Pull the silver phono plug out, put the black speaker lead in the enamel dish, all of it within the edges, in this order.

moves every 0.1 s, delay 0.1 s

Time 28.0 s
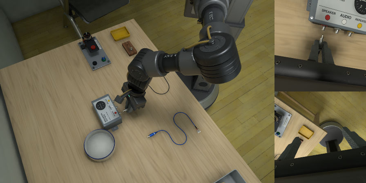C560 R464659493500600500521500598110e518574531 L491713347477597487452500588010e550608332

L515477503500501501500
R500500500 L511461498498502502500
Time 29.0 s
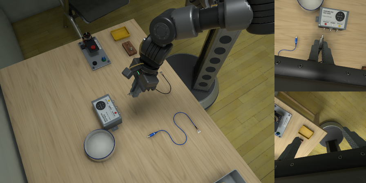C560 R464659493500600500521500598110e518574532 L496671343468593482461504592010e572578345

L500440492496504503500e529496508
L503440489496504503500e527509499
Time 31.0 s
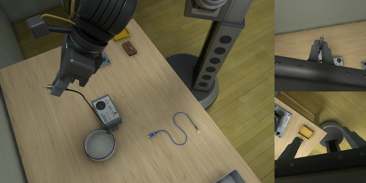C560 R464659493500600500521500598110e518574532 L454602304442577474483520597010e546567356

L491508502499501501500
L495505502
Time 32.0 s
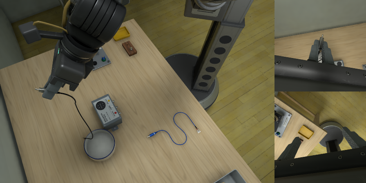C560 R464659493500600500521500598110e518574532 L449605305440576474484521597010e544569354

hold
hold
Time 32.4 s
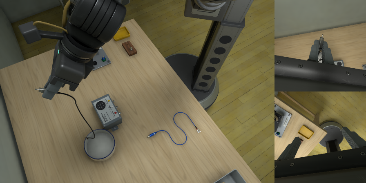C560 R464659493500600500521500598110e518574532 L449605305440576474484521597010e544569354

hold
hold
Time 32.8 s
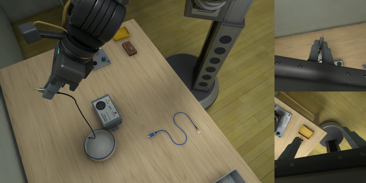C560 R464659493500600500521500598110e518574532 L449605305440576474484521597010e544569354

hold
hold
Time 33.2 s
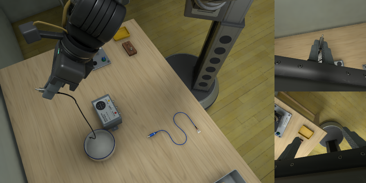C560 R464659493500600500521500598110e518574532 L449605305440576474484521597010e544569354

hold
hold
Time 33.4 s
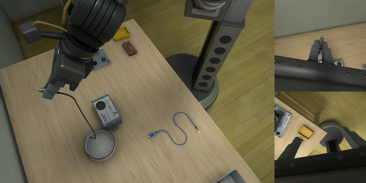C560 R464659493500600500521500598110e518574532 L449605305440576474484521597010e544569354

hold
hold
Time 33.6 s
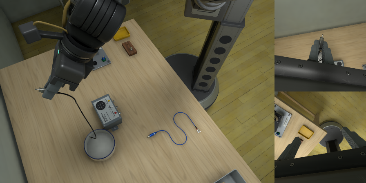C560 R464659493500600500521500598110e518574532 L449605305440576474484521597010e544569354

hold
hold
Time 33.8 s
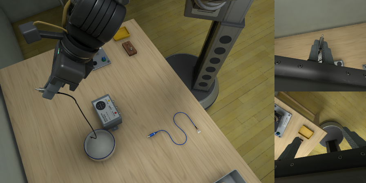C560 R464659493500600500521500598110e518574532 L449605305440576474484521597010e544569354

hold
hold
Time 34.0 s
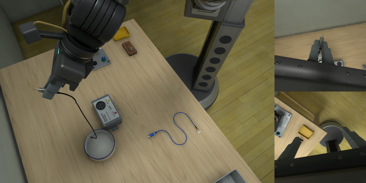C560 R464659493500600500521500598110e518574532 L449605305440576474484521597010e544569354

hold
hold
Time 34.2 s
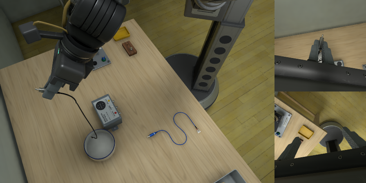C560 R464659493500600500521500598110e518574532 L449605305440576474484521597010e544569354

hold
hold
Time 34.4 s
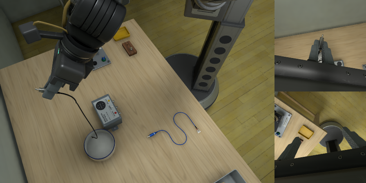C560 R464659493500600500521500598110e518574532 L449605305440576474484521597010e544569354

hold
hold
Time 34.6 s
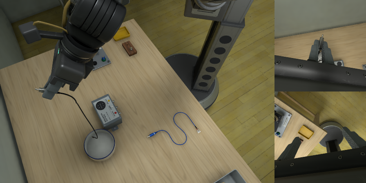C560 R464659493500600500521500598110e518574532 L449605305440576474484521597010e544569354

hold
hold
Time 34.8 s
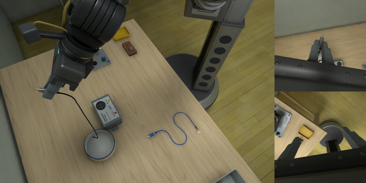C560 R464659493500600500521500598110e518574532 L449605305440576474484521597010e544569354

hold
hold
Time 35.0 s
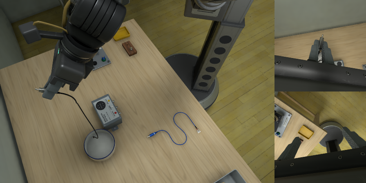C560 R464659493500600500521500598110e518574532 L449605305440576474484521597010e544569354

hold
hold
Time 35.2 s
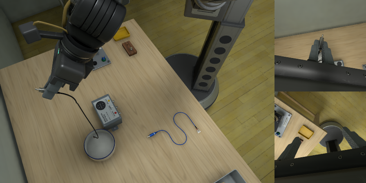C560 R464659493500600500521500598110e518574532 L449605305440576474484521597010e544569354

hold
hold
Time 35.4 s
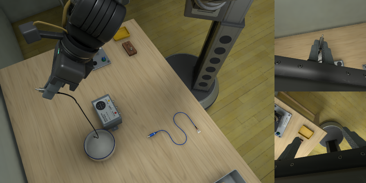C560 R464659493500600500521500598110e518574532 L449605305440576474484521597010e544569354

hold
hold
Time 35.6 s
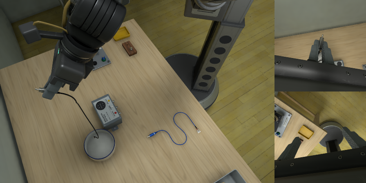C560 R464659493500600500521500598110e518574532 L449605305440576474484521597010e544569354

hold
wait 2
L499506504501500500500
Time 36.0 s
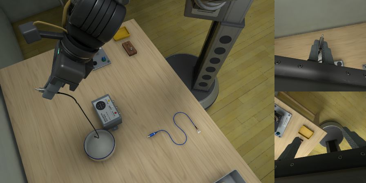C560 R464659493500600500521500598110e518574532 L449605305440576474484521597010e544569354

L496514508502500499500
L492524515503499499500
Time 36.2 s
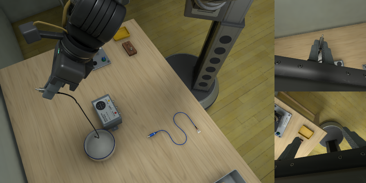C560 R464659493500600500521500598110e518574532 L449606305440576474484521597010e545569354

L488529521504498498500
L486527528505498499500
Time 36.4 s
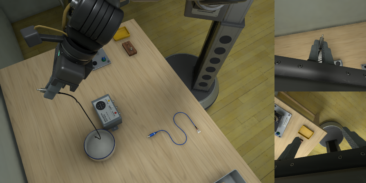C560 R464658493500600500521500598110e518574532 L448610307441577475484519597010e544570353

L486519531506497499500e493500502
L487507533505496499500e492495507
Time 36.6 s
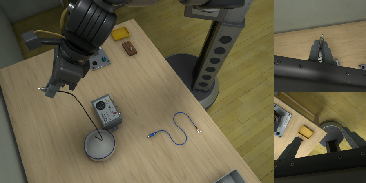C560 R464659493500600500521500598110e518574532 L445616312442578477483516597010e543572352

L488499532504495499500e490492510
L489498528503496500500e490494509
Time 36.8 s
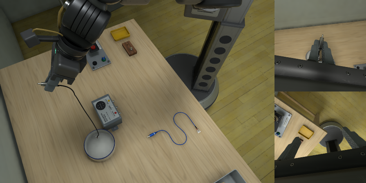C560 R464659493500600500521500598110e518574532 L442618319443579478480513597010e542571353

L491501519503497499500
L492506509502498499500
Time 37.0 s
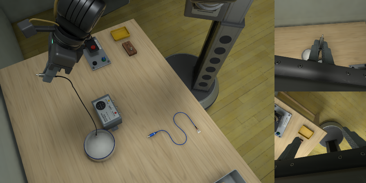C560 R464659493500600500521500598110e518574532 L440618326444580478476510597010e539570356

L494510500
L496517492500500499500
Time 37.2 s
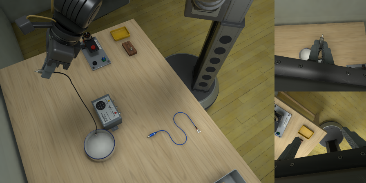C560 R464659493500600500521500598110e518574532 L439618327445581478475509596010e538569356

L497521486500501499500
L497526483499502499500
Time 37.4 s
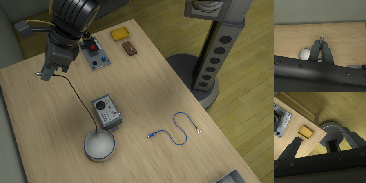C560 R464659493500600500521500598110e518574532 L438621326446581478475509596010e537571355

L497531482497503500500
L497537481495504501500
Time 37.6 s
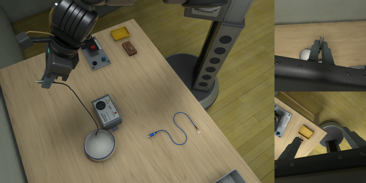C560 R464659493500600500521500598110e518574532 L437626322446582479477510597010e535574353

L497542481495505502500
L497546481495506502500
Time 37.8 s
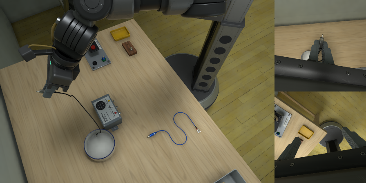C560 R464659493500600500521500598110e518574532 L436633319445581478479513597010e535578350

L497549482494507502500
L496549483493508502500
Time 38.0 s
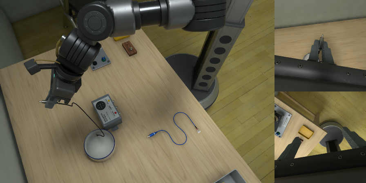C560 R464659493500600500521500598110e518574532 L436642315443579477483516597010e536584346

L495550483492509502500e500530485
L495549484492509501500
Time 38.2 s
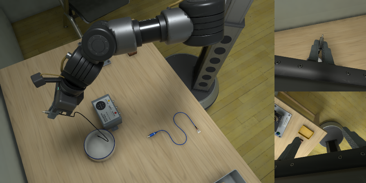C560 R464659493500600500521500598110e518574532 L435652311441578477488520597010e536590342

L495549485492510501500
L497549488493510500500
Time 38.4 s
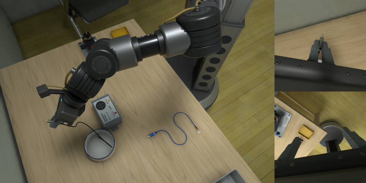C560 R464659493500600500521500598110e518574532 L434662308439576476494525597010e535596340

L500549489493510499500
L505546491494510497500
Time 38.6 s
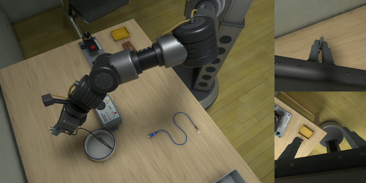C560 R464659493500600500521500598110e518574532 L433672306438575477500530595010e534602338

L509544493494510495500
L513540496495510494500e496514498
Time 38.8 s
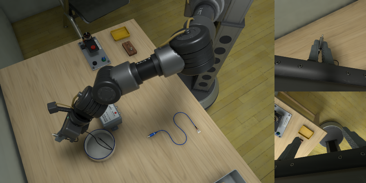C560 R464659493500600500521500598110e518574532 L433681304437575478507534594010e534608337

L517537497496510493500
L521531495497510492500
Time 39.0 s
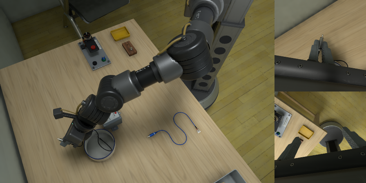C560 R464659493500600500521500598110e518574532 L436690303439577480515537592010e533611336

L524525492498510492500
L528517488498510492500
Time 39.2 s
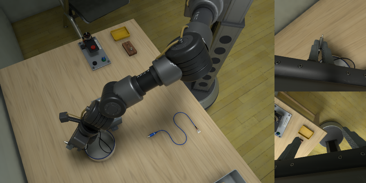C560 R464659493500600500521500598110e518574532 L439696302442579482524538590010e533613336

L530510485499510491500
L530502485499510491500
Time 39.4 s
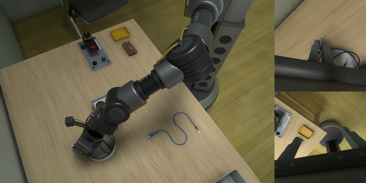C560 R464659493500600500521500598110e518574532 L445700299445582485532537587010e534614335

L529500489500510491500
L523502498501509491500
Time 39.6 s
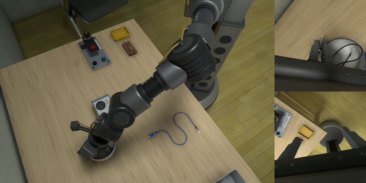C560 R464659493500600500521500598110e518574532 L450701296449585488540536584010e534612335

L517506508503508491500
L510511520504507491500
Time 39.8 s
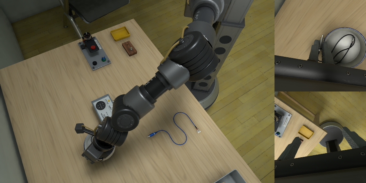C560 R464659493500600500521500598110e518574532 L455701295453588492547533582010e535611335

L504514528504507491500
L500515530504507490500
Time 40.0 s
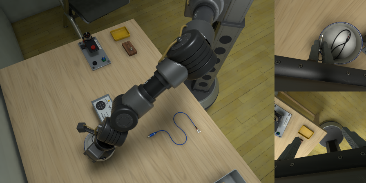C560 R464659493500600500521500598110e518574532 L458703298459591496553528580010e533610336

L500516526503506489500
L502516515502504489500
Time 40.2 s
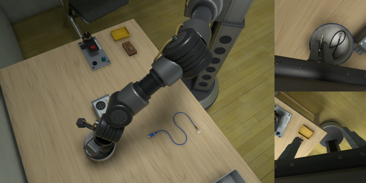C560 R464659493500600500521500598110e518574532 L458706304465594500559522578010e530610337

L503516506501503489500
L504513497500502491500
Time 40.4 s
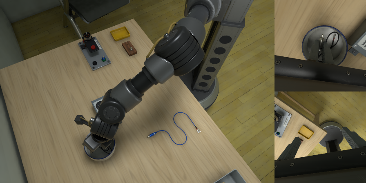C560 R464659493500600500521500598110e518574532 L458710308472596502563516576010e525611339

L504511494499502493500
L504507493499501495500
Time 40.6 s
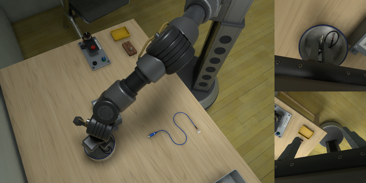C560 R464659493500600500521500598110e518574532 L459713307479598503565512575010e520612342

L503504495499501497500
hold
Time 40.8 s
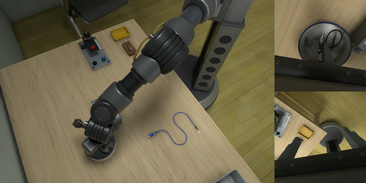C560 R464659493500600500521500598110e518574532 L460714306482598503566510575010e517614343

hold
hold
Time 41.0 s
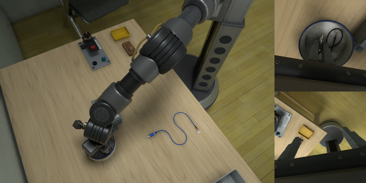C560 R464659493500600500521500598110e518574532 L460715305483599502566510574010e516614343

L500500500
hold
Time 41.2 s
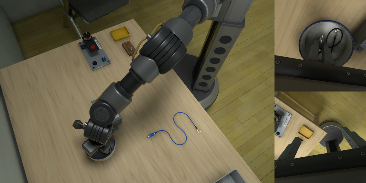C560 R464659493500600500521500598110e518574532 L460715305483599502566510574010e516614343

hold
hold
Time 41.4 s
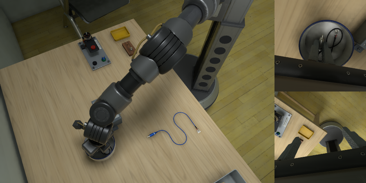C560 R464659493500600500521500598110e518574532 L460715305483599502566510574010e516615343

hold
hold
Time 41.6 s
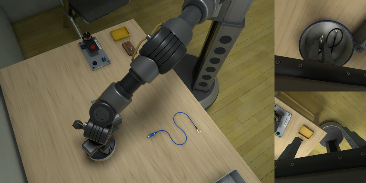C560 R464659493500600500521500598110e518574532 L460715305483599502566510574010e516615343

hold
L500500500500500500514
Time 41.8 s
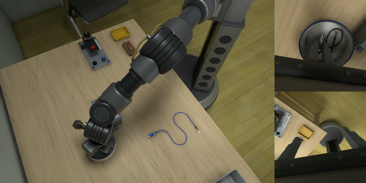C560 R464659493500600500521500598110e518574532 L460715305483599502566510574010e516615343

hold
hold
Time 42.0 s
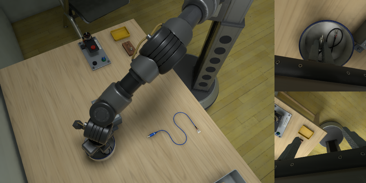C560 R464659493500600500521500598110e518574532 L460715305483599502566510574011e516615343

hold
hold
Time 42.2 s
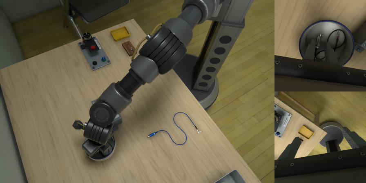C560 R464659493500600500521500598110e518574532 L460715305483599502566510574024e516615343

hold
hold
